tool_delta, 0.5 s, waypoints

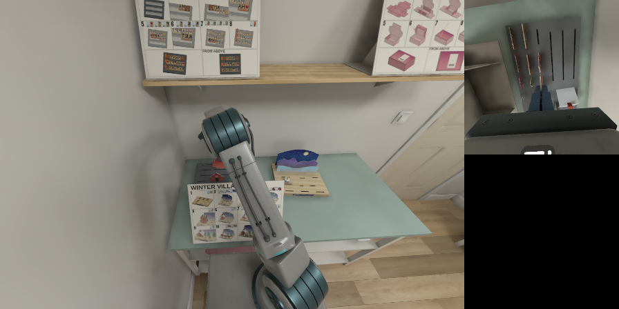R -66 593 606, -1 100 0, -2 0 100, 1. Base. Head -3 43. Camera 810, 0 68 73, 100 0 0

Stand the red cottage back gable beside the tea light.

R308505508500499503499 B500500500
